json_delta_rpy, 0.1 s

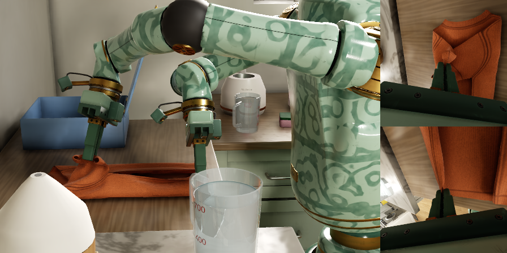R 368 76 35, 0 55 -84, 3 -84 -55, 3. L 590 46 74, 23 42 -88, -24 -85 -47, 3. Base. Camera 449 1076 460, -6 -95 -31, -100 6 0

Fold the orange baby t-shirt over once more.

{"right": {"position": {"x": 0.2, "y": -1.4, "z": -1.2}, "rotation": {"roll": 1.0, "pitch": -0.1, "yaw": 0.0}, "grip": 0.00}, "left": {"position": {"x": -0.1, "y": -5.8, "z": -4.8}, "rotation": {"roll": 1.2, "pitch": 0.5, "yaw": -1.5}}}
